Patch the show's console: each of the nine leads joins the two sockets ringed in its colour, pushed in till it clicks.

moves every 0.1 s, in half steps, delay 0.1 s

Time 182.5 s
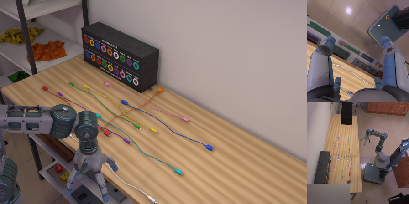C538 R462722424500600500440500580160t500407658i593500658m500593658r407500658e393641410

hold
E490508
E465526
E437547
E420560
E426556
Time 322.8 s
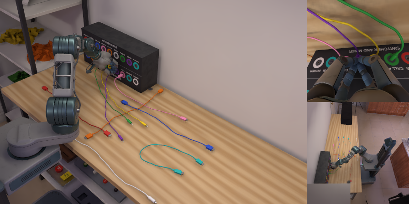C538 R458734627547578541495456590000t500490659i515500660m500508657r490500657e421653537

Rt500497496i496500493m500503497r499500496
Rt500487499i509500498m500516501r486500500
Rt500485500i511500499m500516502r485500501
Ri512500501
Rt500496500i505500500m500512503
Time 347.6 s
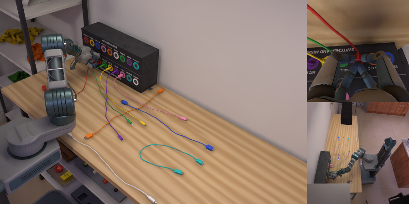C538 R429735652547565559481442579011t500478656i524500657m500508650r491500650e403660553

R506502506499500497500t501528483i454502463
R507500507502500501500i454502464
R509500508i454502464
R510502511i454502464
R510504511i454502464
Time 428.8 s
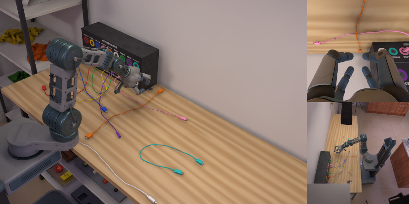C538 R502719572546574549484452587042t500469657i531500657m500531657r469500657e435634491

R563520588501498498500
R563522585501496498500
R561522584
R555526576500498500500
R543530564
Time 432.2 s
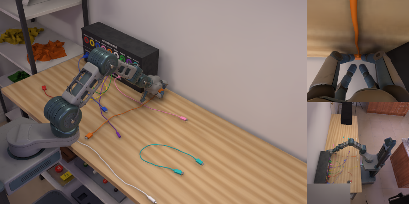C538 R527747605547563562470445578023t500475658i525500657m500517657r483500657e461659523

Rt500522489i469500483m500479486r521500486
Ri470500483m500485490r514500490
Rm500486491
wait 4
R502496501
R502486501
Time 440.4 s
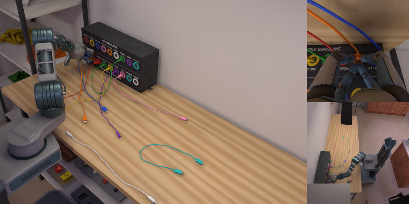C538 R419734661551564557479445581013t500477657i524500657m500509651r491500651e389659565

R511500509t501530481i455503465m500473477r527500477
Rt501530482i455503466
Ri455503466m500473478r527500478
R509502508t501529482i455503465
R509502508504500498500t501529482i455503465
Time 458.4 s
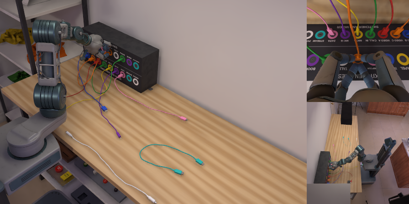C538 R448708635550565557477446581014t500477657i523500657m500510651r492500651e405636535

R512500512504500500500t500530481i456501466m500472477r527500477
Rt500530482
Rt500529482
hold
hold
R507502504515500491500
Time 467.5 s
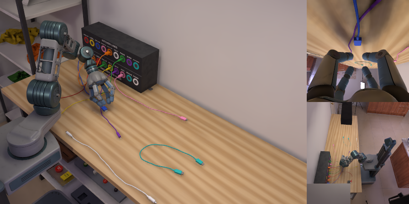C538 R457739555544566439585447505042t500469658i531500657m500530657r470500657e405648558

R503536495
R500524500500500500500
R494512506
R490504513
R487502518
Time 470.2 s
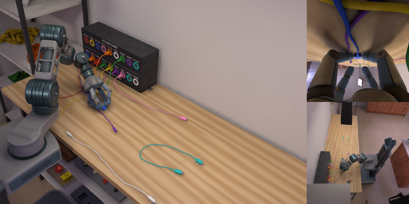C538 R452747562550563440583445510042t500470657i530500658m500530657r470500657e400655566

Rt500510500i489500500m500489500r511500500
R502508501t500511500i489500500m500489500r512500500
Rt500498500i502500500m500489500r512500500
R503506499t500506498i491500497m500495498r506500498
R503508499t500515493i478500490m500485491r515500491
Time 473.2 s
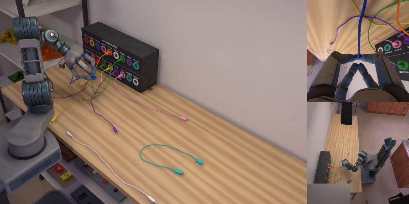C538 R436711581576563484558445560015t500477658i524500658m500511653r490500653e382636541

R461482556500462500500
R461488560500462500500
R461492563500462500500
R460494565500460500500
R460494565500460500500
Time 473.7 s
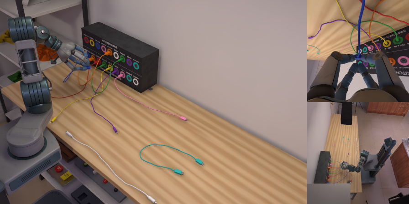C538 R426707597577563511534445577015t500477658i525500659m500511653r490500653e380635536

R463492564500462500500t500514494i478500489m500494496r506500496
R466494566502462501500t500516493i474500487m500491495r509500495
R471496571502460501500t500518492i472500485m500488493r512500493
R479498576502460501500t500519490i469500482m500486491r514500491
R493504585500462500500t500521489i466500480m500484489r516500489
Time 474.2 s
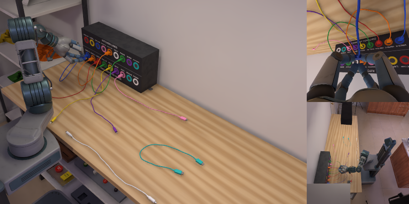C538 R417706614569563535508445583014t500477658i524500658m500510652r491500652e380634535

R507508591500462500500t500522489i465500479m500482489r517500489
R525510590502468501500m500483489
R534510582502476501500i465501479
R539506571502484501500
R538504556502490501500
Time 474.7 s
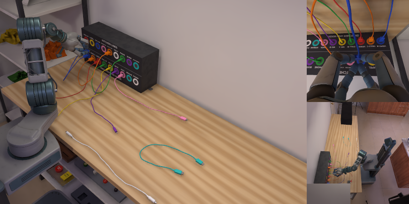C538 R419707639554563555480446581013t500478657i524500658m500510652r492500652e387637542

R533502539
R525500525
R513498513t500519491i468501482m500486491r513500491
R505500503t500513494i476501488m500494496r506500496
Rt500510496i481501491m500498499r501500499
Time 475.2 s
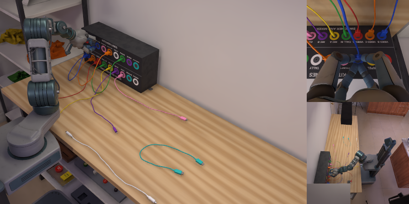C538 R426708649551563558477445580013t500478657i524500658m500510652r492500652e391640548

Ri481501491
Ri480501491
Ri480501491
Ri480501491
Ri480501491
Ri480501491
Ri480501491
R502500501t500513495i477502489m500494497r506500497
R505500503501500503500t500516493i473501486m500489494r510500494
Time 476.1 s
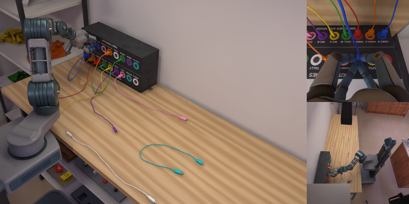C538 R426708649551563558477445580015t500477658i525500659m500511653r490500652e391640548

R509498505501500505500t500517492i472502485r511500494
R510498506503500507500i472502485m500489494
R509498508504500505500i472502485
R506500509502500504500i472502485r510500494
R506500506i472502485
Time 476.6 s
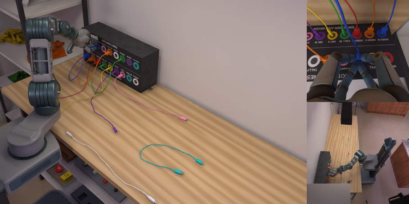C538 R428708651549564560479442579014t500477658i524500659m500510653r491500652e393640548

R504500505i472502485
R504500505i472502485
R506502506503500502500i472502485
R507504504t500518491i469502483m500487492r512500492
R507502507498500499500t500521490i465502479m500483489r516500489
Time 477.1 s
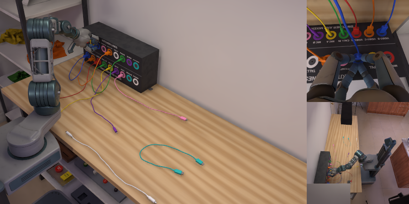C538 R429708652548564560480441578014t500478658i524500658m500510653r491500652e394640548

R508502510496500495500t500524487i461502474m500479485r520500485
R508504510t500527485i457502470m500476481r524500482
R510504511503500499500t500529482i454502466m500472477r527500478
R511502509503500502500t500532480i451502462m500469474r530500475
R509502508i451502462
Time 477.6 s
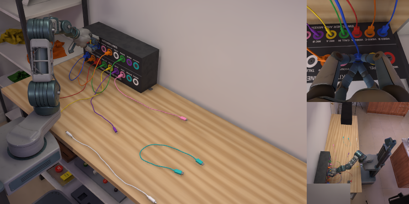C538 R429708653548564559479443579012t500478657i524500658m500509652r492500651e394641550

Ri451502462m500470474
Ri451502462
R509502508504500498500i451502462
R506502506515502491500i451502462
R503502502525502482500i451502462
R501502498530502478500t501531481i451502461
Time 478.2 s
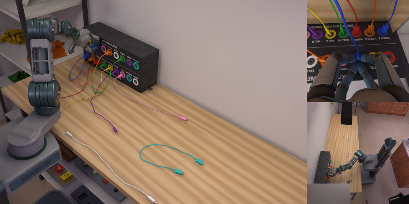C538 R429708653550561562478440577011t500479657i524500658m500509652r493500651e394641549

R501500498530504478500i451502461
R501500498529504476500i451502461
R500498500526502476500i451502461
R506496506t501531481i451502461
R512496512505500496500t501531481i451502461
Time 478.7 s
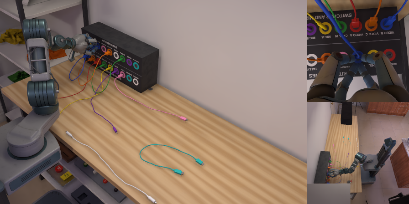C538 R429708652560535572467429562011t500479657i524500658m500509652r493500651e387643553

R515496514t501531481i451502461
R516498517t501531481i451502461
R516498519503502499500t500532479i452500463
R518498520
hold
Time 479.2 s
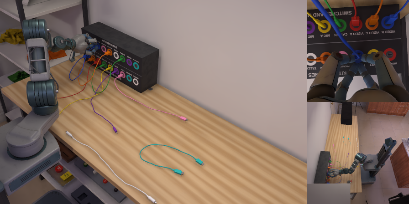C538 R429708653560534572466429562011t500479657i524500658m500509652r493500651e387644554

R516502519
hold
hold
R511500513
R507500507503500499500
R503500502500500500500
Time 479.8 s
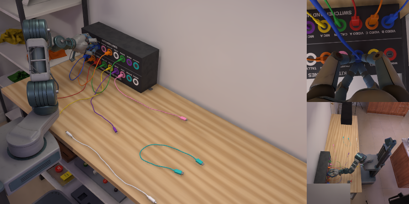C538 R429708653560534572466429562011t500479656i524500658m500509652r493500651e387644554

R499500497
R498500496
R498500496t500529482i454500466m500472477r527500478
R498498496t500524487i460500474m500478484r521500485
Rt500521489i464500478m500482488r517500488
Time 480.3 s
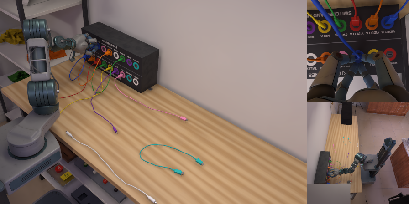C538 R429708652560535572466429562011t500479656i524500658m500509652r493500651e387643553

Rt500524487i460500474m500478484r521500485
Rt500528484i456500470m500474480r525500481
Rt500530481i453500465m500471476r528500477
Rt500532480i451500463m500469474r530500475
Rt500525486i460500474m500476481r523500482
Rt500509496i485500494m500491495r508500495
R498500499t500499500i501500500m500501500r499500500
R500500500t500497500i503500500m500503500r497500500
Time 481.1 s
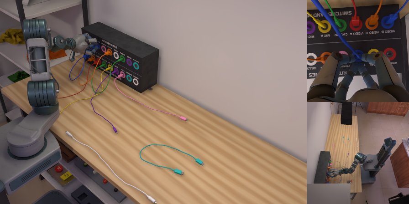C538 R429708652560534572466429562012t500478657i525500659m500510652r492500652e387643553

R501500503t500496500i504500499m500504500r496500500
Rt500491500i507500499m500513503r485500503
Rt500490500i506500498m500515503r483500504
R500500500t500493500i503500499m500514503r485500504
Rt500499500i500500499r491500502
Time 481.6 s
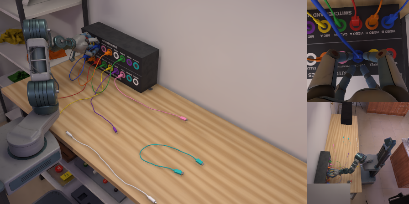C538 R429708653560535572466429562035t500468657i532500658m500522655r478500655e387643553

Rt500502500i499500500m500505501
Rm500504501r497500501
Ri499500500r497500501
Rm500504501r497500501
Rm500504502r496500501
R498496496
R493490489499500502500m500504502r496500501
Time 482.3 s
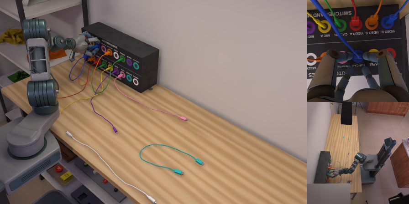C538 R429708652560534572466429562044t500468657i532500657m500531657r469500657e387643553

R485488482494500506500r499500501
R481488477487498511500m500499499r501500500
R480488476479498515500m500498499
R478488470475498522500
R463490461473492521500
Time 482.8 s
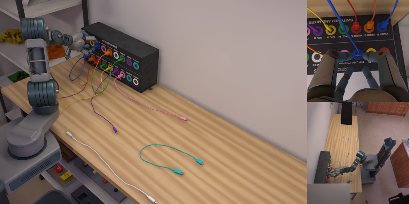C538 R424705647556547568472434569045t500468657i532500657m500532657r467500658e388639546

R450494448473484517500r501500500
R437502438479476511500t500503499i494500498m500494498r507500498e525480433
R429506433485472505500t500499500i500500501m500499500r501500500
R424510428490470501500t500504499i493500498m500492498r508500498
R417512428494466499500t500499501i501500501m500501501r499500501
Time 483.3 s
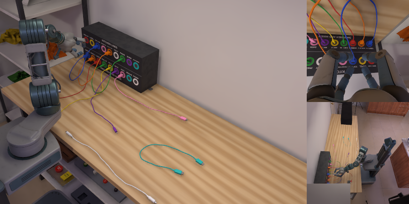C538 R408705632538565566465444575042t500469657i530500657m500529657r471500657e393633529

R421516430494464499500t500504499i493500498m500494498r506500498
R427522432494462499500t500499501i502500501m500503501r497500501
R433528438494462499500i503500501m500503501r496500501
R438530444494462499500
R446534450493462500500e542502477
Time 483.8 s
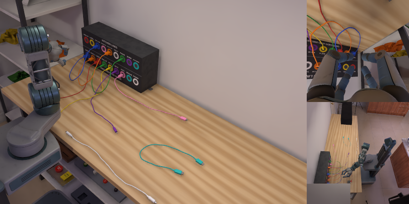C538 R387711615515567572441448561040t500470657i529500657m500529657r471500657e399632512

R452536456493462500500r499500500e545498488
R456538457493462500500e537498492
R455538458495460501500e528498496
R455540458493460500500e522498502
R457542462493462500500e512498507
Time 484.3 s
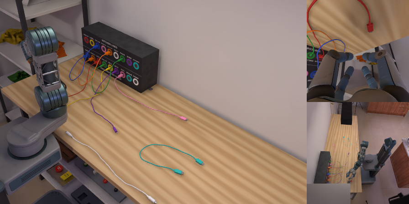C538 R374721603490571569423451540041t500469658i530500657m500530657r470500657e409632508

R462542470496468500500e501500514
R469542478496476500500e494502522
R482536491497486501500
R492528502
R497516505
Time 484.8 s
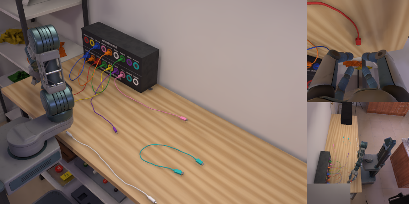C538 R365731597476574563415452524041t500469658i530500657m500530657r470500657e408632513

hold
hold
hold
hold
R499510502503498502500
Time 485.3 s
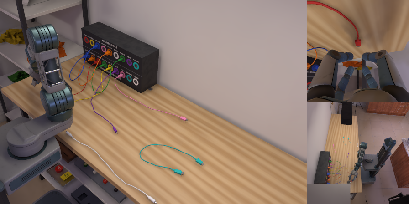C538 R365732598476574563415452524041t500469658i530500657m500530657r470500657e407632515

R500520504510496504500e493510515
R500532504515494507500e487514525
R501540503516492508500e485522533
R501548503515494507500e478528540
R502550501510496504500e476532539
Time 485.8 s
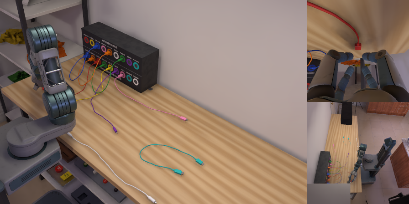C538 R365740599470566569417446514041t500469658i530500657m500530657r470500657e404635520

R500538500
R500524500
R500510500
hold
R500502500500500500500
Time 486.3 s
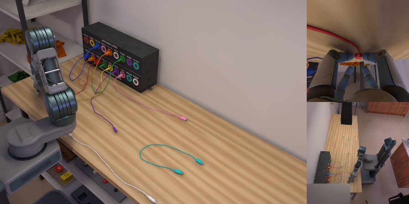C538 R365747599468563571417445512041t500470657i530500657m500530657r470500657e400640526

hold
hold
hold
R500500500
R498500499500498500500
hold
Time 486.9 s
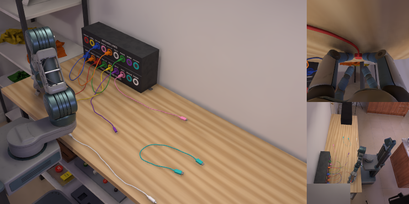C538 R365747599468563571417445512041t500470657i530500657m500530657r470500657e400640526

R500504500500498500500
R500506500
hold
Rt500505500i495500500m500494500r505500500
R500506500t500511500i489500500m500488500r512500500
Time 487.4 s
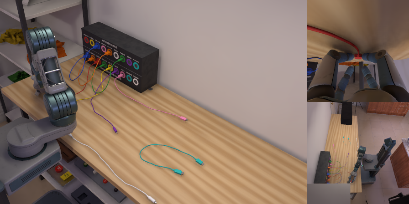C538 R364747599467563571417445510040t500471657i529500657m500530657r470500657e400641527

R499506502t500511500i489500500m500488500
R499504502t500497500i503500500m500489500r512500500
R499506502t500508495i489500494m500492495r508500495
R499508502t500516492i477500488m500484489r516500489
Rt500522489i469500482m500478483r522500483
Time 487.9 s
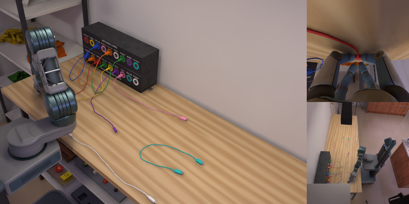C538 R364747599467563571417445510021t500475657i525500657m500515657r484500657e400641527

Rm500483488r517500488
Ri470500483
Rt500520490r514500491
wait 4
R502496501
R502488501
R499472502t500518491i473500486m500489493r511500493e519490472
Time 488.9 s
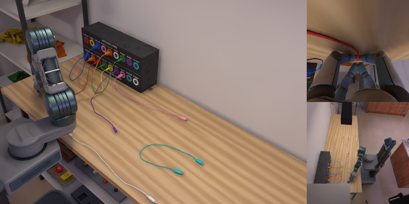C538 R364748599467563570417445510013t500477657i524500657m500509651r490500651e400641527

R500460500t500512495i482500492m500497498r503500498
R502444504500504500500t500509497i486500495m500501501r499500501e533484445
R504434512500510500500i486500494
R510432525500520500500i485500493
R514438542500530500500m500499499
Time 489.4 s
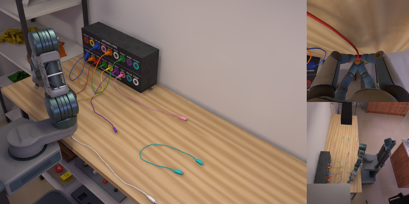C538 R365738600469563571417445512015t500476657i525500658m500511652r488500652e407637517

R519450549500536500500t500511495i481500491m500495497r505500497
R522456549500536500500t500514493i479500489m500492495r508500495
R522460549500538500500t500516492i476500487m500490494r510500494
R520464548500538500500t500517491i473500485m500488492r512500492
R519466549501538498500t500518491i470500483m500486491r514500491
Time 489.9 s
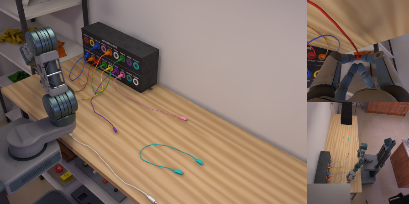C538 R371722613492563577426445538013t500477657i524500657m500509651r489500651e405636516

R521466550501536498500t500519490i469500482m500485490r515500490
R523466554503536499500
R528470557500538500500t500517492i472500485m500489493r511500493
R532474562500538500500t500514494i476500488m500493496r508500496
R536476567501536498500t500512495i478501489m500494497r506500497
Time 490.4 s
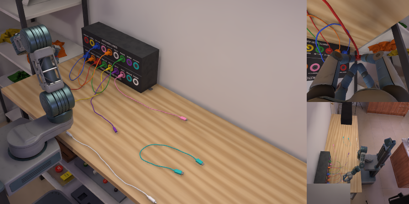C538 R378713626519564575443445561012t500477656i524500657m500509651r490500651e396638526

R545482577501536498500t500510496i482501492m500498499r502500499
R550486582501536498500t500509496i483501492m500499499r501500499
R553492586503534499500t500512495i480501490m500496497r505500497
R552494583503530499500t500514494i477501488m500492495r508500495
R550494575501526498500t500516493i474501486m500489494r511500494
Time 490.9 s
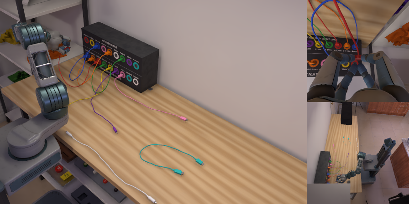C538 R391709646542564565466445576014t500477657i524500657m500510652r489500652e385646545

R545496568501520498500t500518491i471501484m500487492r513500492
R542496558503512499500t500519490i468501481m500485490r515500490
R538498549i469501481
R530498535501500498500i469501481
R519498523i469501482
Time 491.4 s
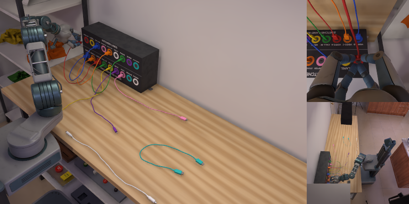C538 R404708663552563557478445581012t500477657i524500657m500508651r490500651e380656561

R509500512t500516492i472501484m500489493r511500493
Rt500510495i480501490m500497498r504500498
Rt500507497i485501493m500501500r499500500
Rt500508497i485501493m500501500
Ri485501493r501500500
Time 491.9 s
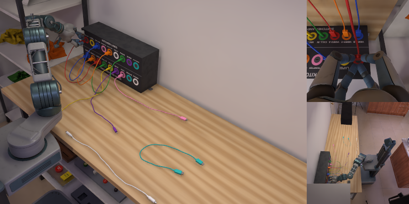C538 R406708666552563557478445581015t500476657i524500657m500510651r489500652e380658564

Ri485501493
Ri485501493
Ri485501493
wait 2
R502498504t500514494i479501489m500493496r508500495
R506498506499500502500t500515493i477501488m500491495r509500494
R506498509i476501488r509500495
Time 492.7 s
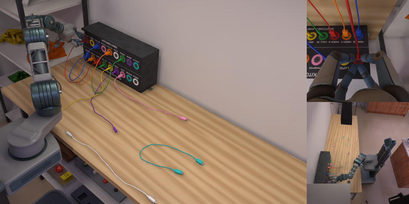C538 R406708666552563557477445581015t500476657i524500657m500510651r489500652e381658564

R506498509501502503500i476501488
R505500508i476501488
R506500506500500500500i476501488
R505500503i476501488
R505500503t500514494i476501488
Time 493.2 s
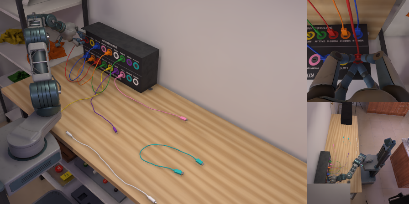C538 R408708668552564557479445581014t500477657i524500657m500509651r489500651e381659565

R506502506502500504500i476501488
R507502507t500517492i472501484m500488493r512500492
R509502508499500497500t500521489i468501480m500484489r516500489
R510504511497500493500t500523487i464501476m500480486r520500486
R510504511t500526485i460501472m500477482r524500482
